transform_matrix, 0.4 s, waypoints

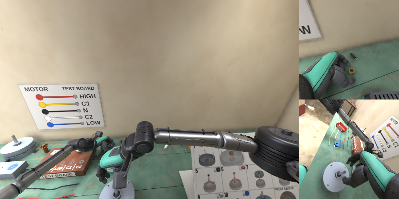R 383 88 978, 0 1 -100, 34 94 1, 43, tips 15 18 124, 24 75 125, 6 75 125, -10 40 66, -21 39 59. L 649 162 839, 0 -57 -82, -100 -1 1, 24, tips 15 -20 124, 15 -74 125, 7 -44 74, -10 -41 66, -21 -39 60. Base. Camera 137 -9 1367, 92 -9 -37, -9 -100 1
right matrix: -0.942 0.335 -0.004 0.383 0.335 0.942 0.010 0.088 0.007 0.008 -1.000 0.978; gripper: 0.043; thumb: 0.015 0.018 0.124; index: 0.024 0.075 0.125; middle: 0.006 0.075 0.125; ring: -0.010 0.040 0.066; little: -0.021 0.039 0.059
left matrix: 0.011 -1.000 -0.004 0.649 -0.819 -0.006 -0.574 0.162 0.574 0.009 -0.819 0.839; gripper: 0.024; thumb: 0.015 -0.020 0.124; index: 0.015 -0.074 0.125; middle: 0.007 -0.044 0.074; ring: -0.010 -0.041 0.066; little: -0.021 -0.039 0.060
base: 0.000 0.000 0.000

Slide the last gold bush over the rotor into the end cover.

right matrix: -0.942 0.335 -0.005 0.383 0.335 0.942 0.010 0.088 0.008 0.008 -1.000 0.978; ring: -0.010 0.041 0.066
left matrix: 0.011 -1.000 -0.002 0.649 -0.819 -0.008 -0.574 0.159 0.574 0.008 -0.819 0.832; thumb: 0.015 -0.019 0.124; index: 0.014 -0.074 0.125; ring: -0.010 -0.041 0.065
